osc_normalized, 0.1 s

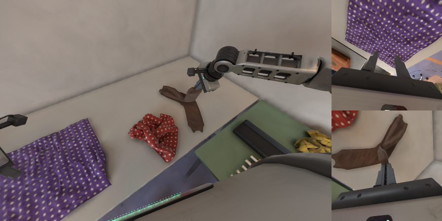R 483 -301 978, 48 0 -88, 88 0 48, 3. L 318 385 983, -1 30 -95, -77 -61 -19, 45. Base. Head -17 52. Camera 112 -22 1341, 59 -18 -78, -30 -96 0

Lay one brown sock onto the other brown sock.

[-0.049, 0.006, -0.057, 0.001, 0.048, -0.026, 0.94, 0.000, 0.000, 0.000, 0.000, 0.000, 0.000, 0.19, 0.000, 0.000, 0.000, 0.000, 0.000]
